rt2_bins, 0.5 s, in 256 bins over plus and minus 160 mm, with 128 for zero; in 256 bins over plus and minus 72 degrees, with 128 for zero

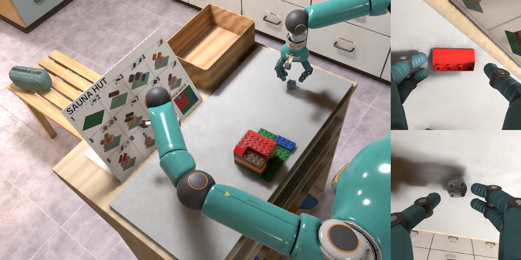R 493 -295 924, -1 0 -100, 96 27 -1, 40, tips 0 -29 145, 12 28 146, -12 28 147. L 669 144 913, 6 -7 -100, 57 -81 9, 75, tips 0 47 146, 12 -46 146, -12 -45 146. Base. Camera 46 583 1951, 45 -40 -80, -77 -63 -13

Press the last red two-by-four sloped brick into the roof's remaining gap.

0 128 128 128 128 128 128 174 128 128 128 128 128 128 128 128 128 128 128 114 128 128 128 137 128 120 127 128 135 128 128 135 128 128 128 128
